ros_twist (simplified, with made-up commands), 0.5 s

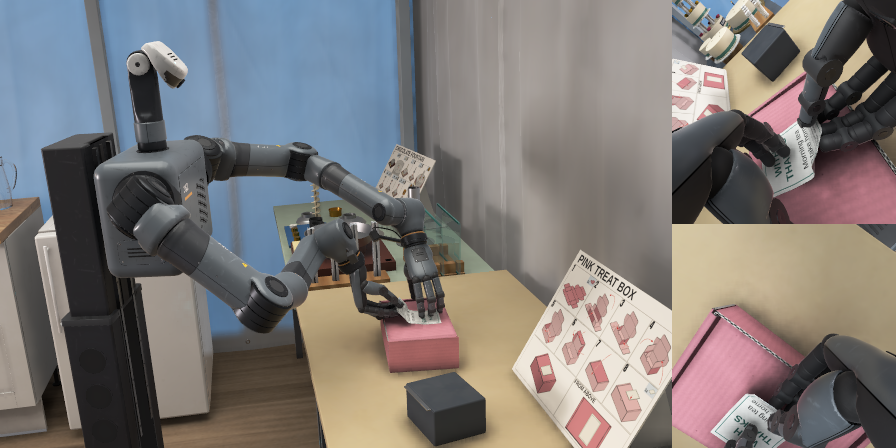R 553 74 888, 91 6 -42, -42 -3 -91, 1, tips 17 38 124, 24 55 126, 6 55 125, -13 48 121. L 611 122 878, 6 10 -99, -26 96 8, 78, tips 16 1 124, 28 -92 125, 6 -94 125, -17 -94 121. Base. Camera 551 -1528 1562, -8 96 -28, 100 6 -6

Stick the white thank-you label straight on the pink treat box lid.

right_twist: {linear: {x: -0.013, y: -0.001, z: 0.005}, angular: {x: 0.00, y: 0.00, z: 0.00}}
right_gripper: {position: 0.020}
right_thumb: {thumb_x: 0.000, thumb_y: -0.018, thumb_z: 0.000}
right_index: {index_x: 0.003, index_y: 0.028, index_z: -0.002}
right_middle: {middle_x: 0.000, middle_y: 0.027, middle_z: 0.001}
right_ring: {ring_x: -0.003, ring_y: 0.029, ring_z: 0.001}
left_twist: {linear: {x: 0.000, y: 0.000, z: -0.001}, angular: {x: 0.00, y: 0.00, z: 0.00}}
left_gripper: {position: 0.081}
left_thumb: {thumb_x: 0.000, thumb_y: 0.000, thumb_z: 0.000}
left_index: {index_x: 0.000, index_y: 0.000, index_z: 0.000}
left_middle: {middle_x: 0.000, middle_y: 0.000, middle_z: 0.000}
left_ring: {ring_x: 0.000, ring_y: 0.000, ring_z: 0.000}
cmd_vel: {linear: {x: 0.000, y: 0.000}, angular: {z: 0.000}}
